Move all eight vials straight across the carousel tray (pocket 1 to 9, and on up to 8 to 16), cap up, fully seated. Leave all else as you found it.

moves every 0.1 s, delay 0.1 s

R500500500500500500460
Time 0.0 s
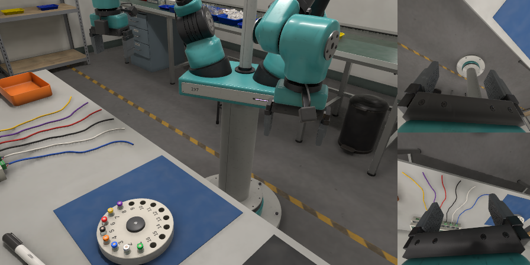C532 R438574474500600499593500464094 L550589385500600500407500536094

R502500495501497500460
R504500488502493499460
R507501477505486499460
R509501466507478499460
R512502457509473499460
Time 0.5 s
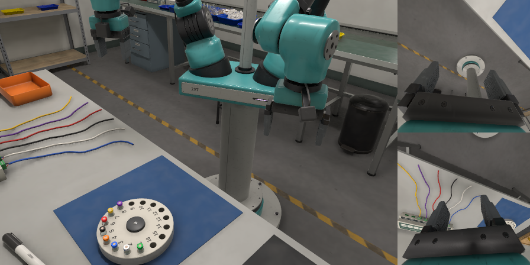C532 R440574466501600505598500480061 L550589385500600500407500536094

R514503451510470499463
R514505449510469500500
R513506449510469502500
R513507447510468504500
R512507448509468505500
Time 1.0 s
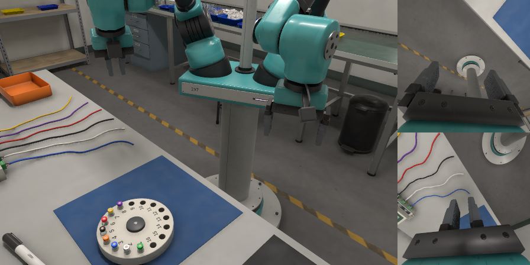C532 R448577436489597523590500543020 L550589385500600500407500536094

R512508447508468506500
R512509447507468507500
R512511447507468508500
R512512444506468509500
R511512445504468510500
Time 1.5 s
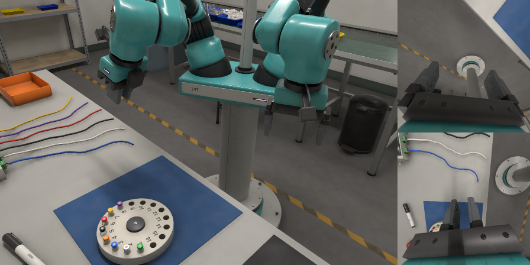C532 R455582407462590523549499587020 L550589385500600500407500536094

R512514444503468510500
R512514444502468510500
R512515443500468511500
R512517443498468511500
R513518442497467510500
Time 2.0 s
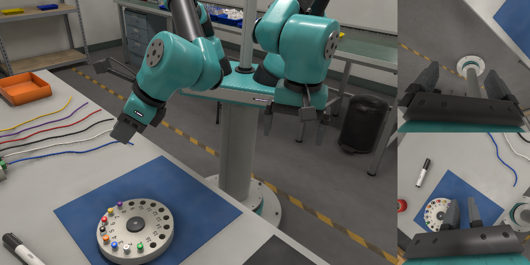C532 R462590376439579495491499600020 L550589385500600500407500536094

R514518441496467510500
R515518442495468510500
R515520443494468509500
R514519448494471507500
R511516457494476506500
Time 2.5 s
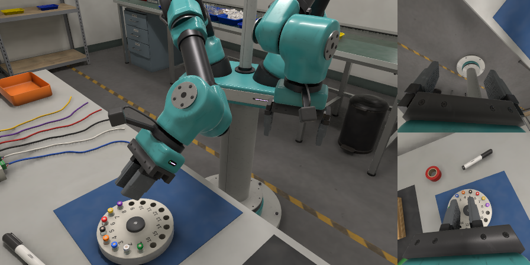C532 R469599348440567457441499581020 L550589385500600500407500536094

R508510471495483504500
R504505483497490502500
R501502493498496500500
hold
hold
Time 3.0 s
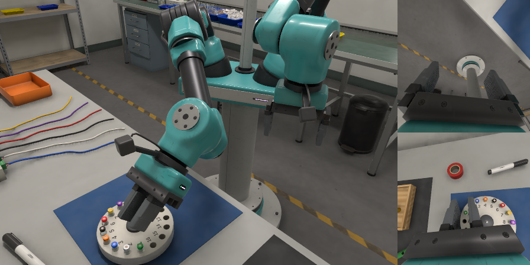C532 R473603337447562442425499567020 L550589385500600500407500536094

R500501500
R500505499
R501510498
R501515498
R502518498500499500500
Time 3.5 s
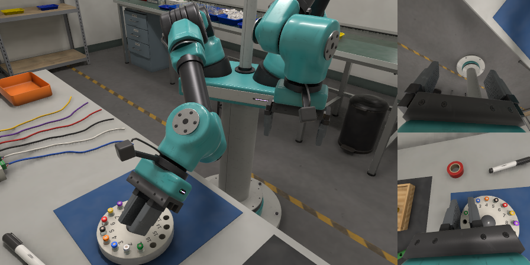C532 R473606337447562441425500567020 L550589385500600500407500536094

R501520499
R501518500
R501516500
R501512499
R500507499
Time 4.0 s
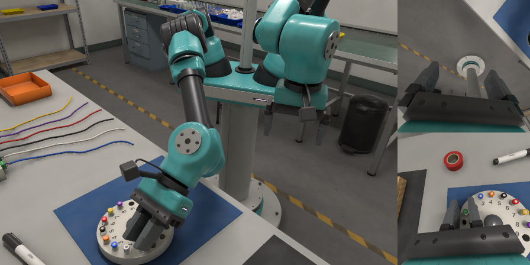C532 R473616336448562441425500566020 L550589385500600500407500536094

R500505500
hold
hold
R500501500499500500489
hold
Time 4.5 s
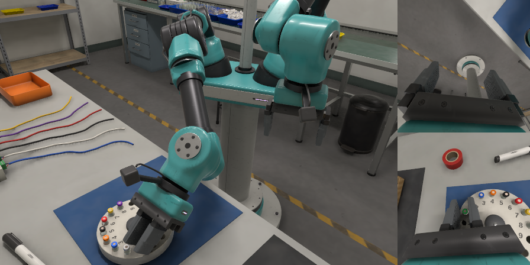C532 R473618336448562441425500566020 L550589385500600500407500536094

R500500500
hold
hold
hold
hold
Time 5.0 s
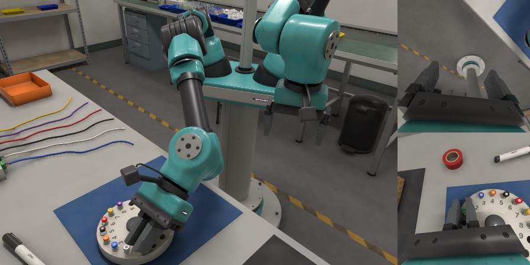C532 R473618336448561440425500566011 L550589385500600500407500536094

R500500500500500500496
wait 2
R500497500
R500493500
R500488500
R500485500
R500484502500499500500
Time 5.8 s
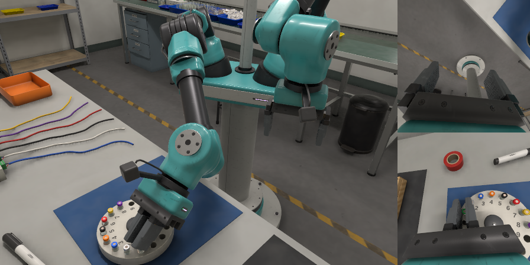C532 R473614336448561440425500566011 L550589385500600500407500536094

R499486505
R495489513501498500500
R492493522501496500500
R488496532500496499500
R486500540500496499500
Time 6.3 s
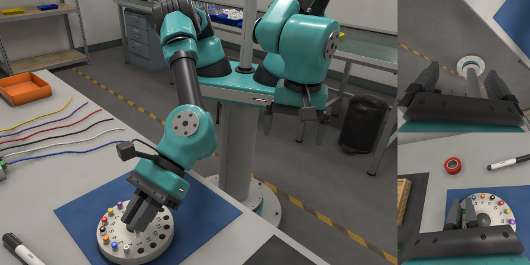C532 R471608343450561438422500563011 L550589385500600500407500536094

R485502543500495499500
R486505541500495499500
R490506531501497500500
R493507521501497500500
R496507511
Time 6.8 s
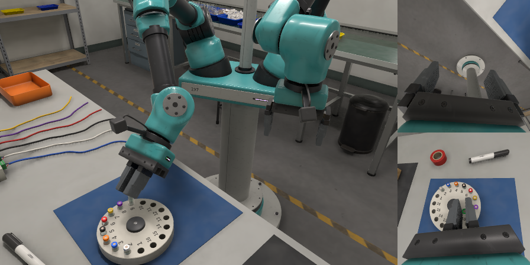C532 R465610363455561435418500557011 L550589385500600500407500536094

R497507505
R500504501
hold
hold
R500501500
R500502500
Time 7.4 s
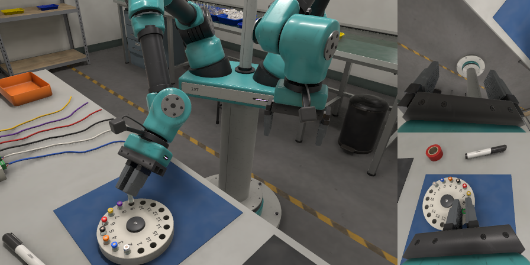C532 R464612365456562435417500556011 L550589385500600500407500536094

R500504500
R500505500
R500506500
R500506500
R500506500
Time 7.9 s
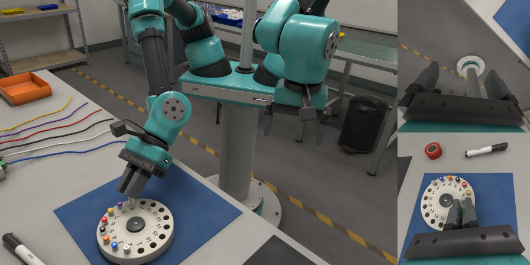C532 R464615365456562435417500556011 L550589385500600500407500536094

R500505500
R500505500
R500505500
R500505500
R500503500
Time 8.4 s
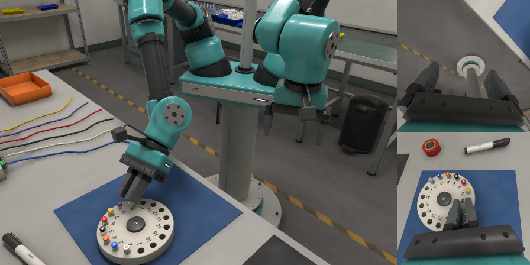C532 R464617365456562435417500556011 L550589385500600500407500536094

hold
hold
R500501500500500500510
R500501500500500500508
hold
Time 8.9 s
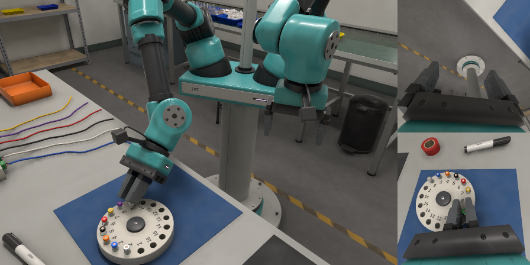C532 R464618365456562435417500556015 L550589385500600500407500536094

hold
R500499500
R500495500
R500491499
R500488497499501501500
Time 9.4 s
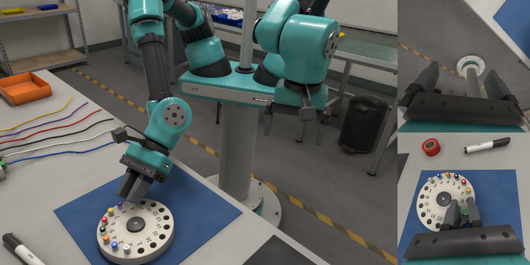C532 R464616365456562435417500556019 L550589385500600500407500536094

R501487492499503501500
R502488482498506502500
R504490471497508503500
R505494462496509503500
R506496456496509503500
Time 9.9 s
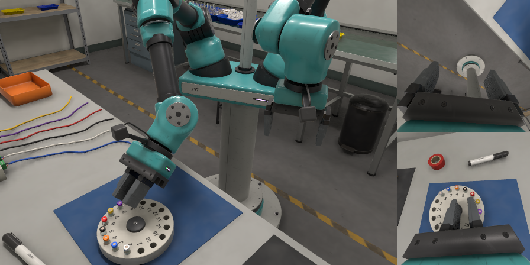C532 R465611355448558437423500563019 L550589385500600500407500536094

R506501459497508504500
R506503466497508504500
R504506474497507503500
R504507484497505502500
R502505492498503502500
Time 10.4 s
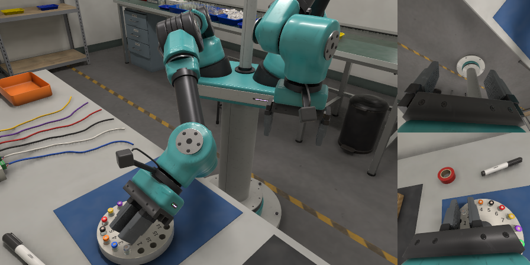C532 R467612337437552442432500574019 L550589385500600500407500536094

hold
hold
R499504500
R499508500
R499510500
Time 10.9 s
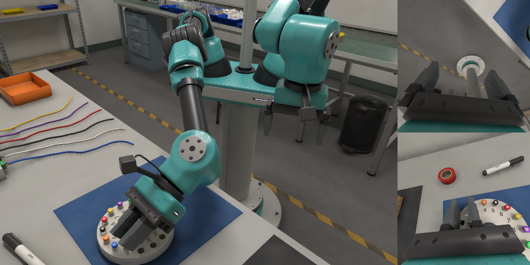C532 R468615336435550443434499575019 L550589385500600500407500536094

R500508500499501500500
R500506500
R500504500
hold
hold
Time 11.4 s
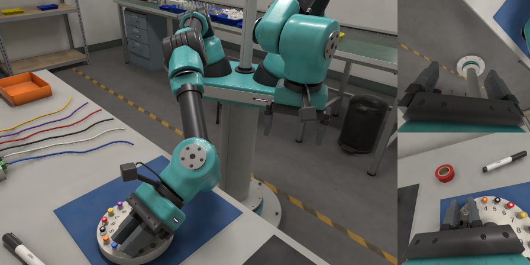C532 R467617336434550443435500576019 L550589385500600500407500536094

R500500500500500500489
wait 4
R501501500500500500496
hold
R500501500500500499504
hold
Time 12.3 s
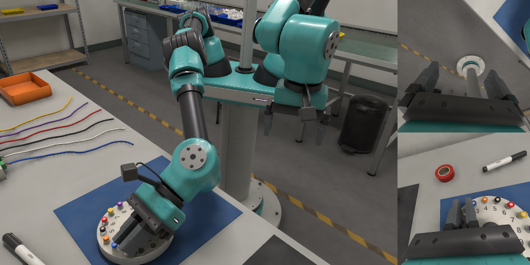C532 R467617336434550443435500576011 L550589385500600500407500536094

hold
hold
R500497500
R500493500
R500488500
R500485500
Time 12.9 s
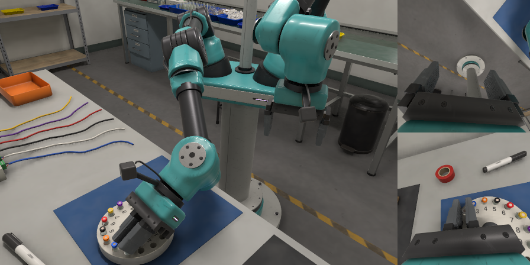C532 R467616336435550443435501576011 L550589385500600500407500536094

R500484502
R500486505
R501489514
R502492524
R501496534
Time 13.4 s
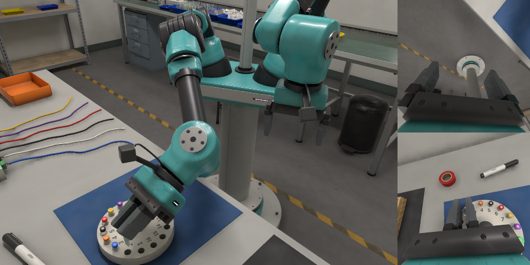C532 R468609339435550443435501576011 L550589385500600500407500536094

R501499541501500500500
R502502544
R503504542
R502506532
R501507523
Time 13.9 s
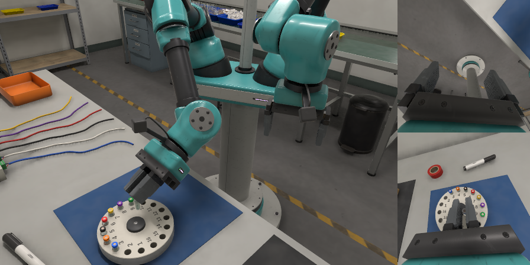C532 R469608360435550443434500575011 L550589385500600500407500536094

R500507513500500500500
R500506506
hold
hold
hold
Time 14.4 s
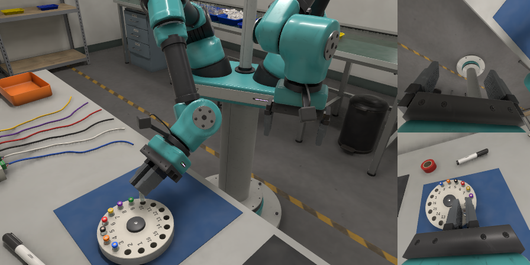C532 R470611367435550443434500575011 L550589385500600500407500536094

R500502500
R500504500
R500505499
R500505500
R500505500
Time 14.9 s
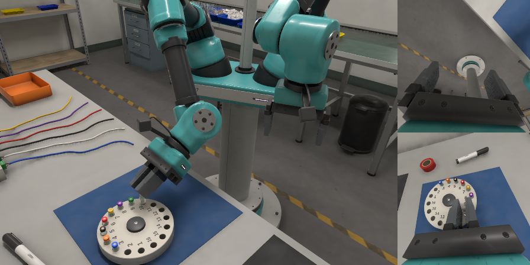C532 R470613367435550443434500575011 L550589385500600500407500536094

R500506500
R500506500
R500506500
R500506500
R500506500
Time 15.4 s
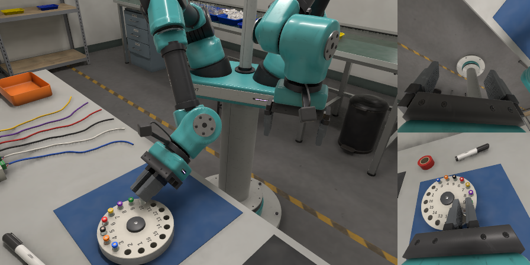C532 R470617367435550443434500575011 L550589385500600500407500536094

R500504500
hold
hold
R500501500500500500510
R500501500500500500508
hold
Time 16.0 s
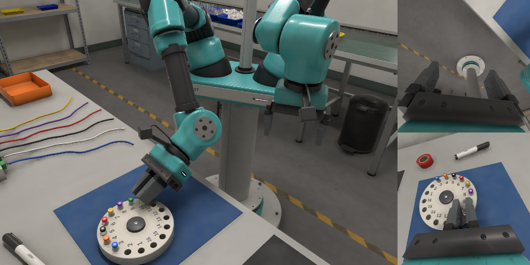C532 R470618367435550443434500575018 L550589385500600500407500536094

hold
R500497500
R500493500
R500490498501499499500
R499489495502498498500
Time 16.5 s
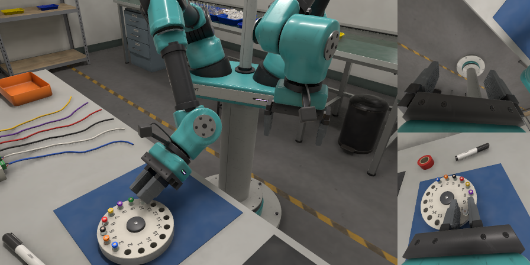C532 R470616367435550443434500575019 L550589385500600500407500536094

R497488487503496497495
R494490476505493496500
R490493466507491495500
R488498458508491494500
R489501456507492493500
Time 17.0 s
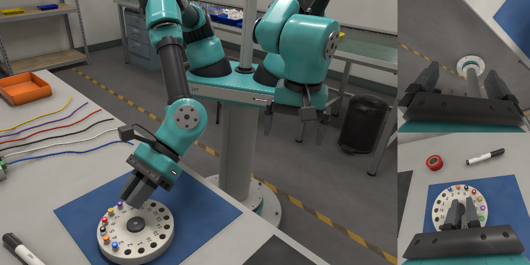C532 R465611352447562442425498566014 L550589385500600500407500536094

R491504462506492494500
R492505468506492495500
R495505477505494496500
R498504486503495497500
R499503494
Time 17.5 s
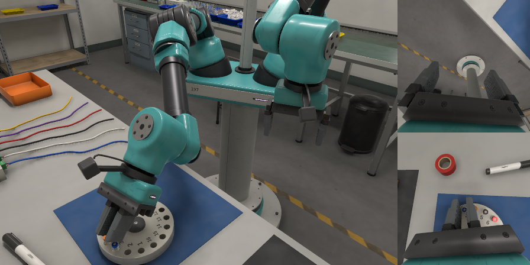C532 R462613337460571442418500557014 L550589385500600500407500536094

hold
R500500499500500500500
hold
hold
R500504500
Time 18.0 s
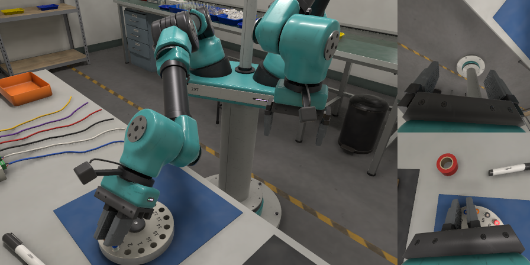C532 R462613336462572442417500555014 L550589385500600500407500536094

R500508501
R500510501
R500509500
R500507500
R500504500
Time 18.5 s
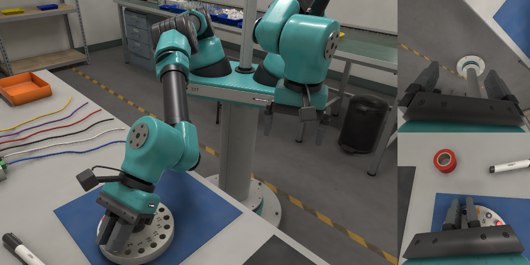C532 R462617336461572442417500555014 L550589385500600500407500536094

hold
hold
R500500500500500500494
hold
hold
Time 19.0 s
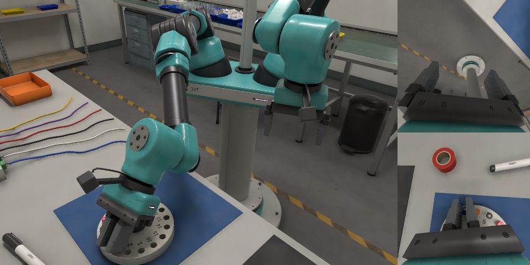C532 R461618336461572442417500555012 L550589385500600500407500536094

hold
hold
R500500500500500500496
hold
R500500500500500500504
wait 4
R500497500
R500493500
R500488500
R500486500
R501485501500499500500
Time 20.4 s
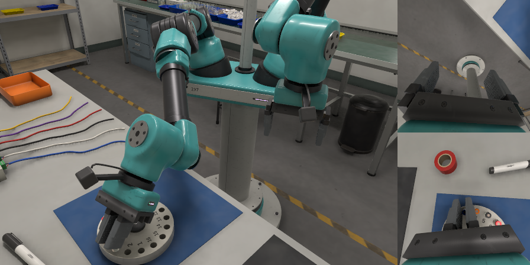C532 R462615336462572442417500555011 L550589385500600500407500536094

R502486504500497500500
R506489512500495500500
R510493521500493500500
R515496530500492500500
R518499536501492499500
